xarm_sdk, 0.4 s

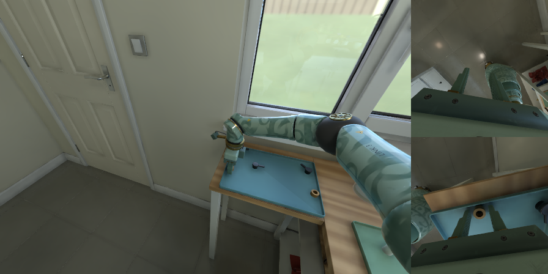R 576 -337 18, 0 0 -100, 72 -70 0, 40. L 401 403 227, 0 1 -100, -1 -100 -1, 46. Base. Head -24 37. Camera 167 -35 553, 73 -33 -60, -41 -91 0
right.set_servo_cartesian([575.9, -337.0, 17.7, 179.8, 0.0, 46.0])
right.set_gripper_position(310)
left.set_servo_cartesian([401.3, 403.0, 226.6, -179.7, -0.3, -0.3])
left.set_gripper_position(354)
base.move(0.0, 0.0, 0.0)
head.move(-24.1, 37.1)

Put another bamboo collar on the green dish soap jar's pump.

right.set_servo_cartesian([576.1, -337.6, 17.7, 179.8, 0.0, 46.0])
right.set_gripper_position(1)
left.set_servo_cartesian([401.4, 403.2, 226.5, -179.7, -0.3, -0.3])
base.move(0.1, 0.0, 0.0)
head.move(-24.0, 37.1)
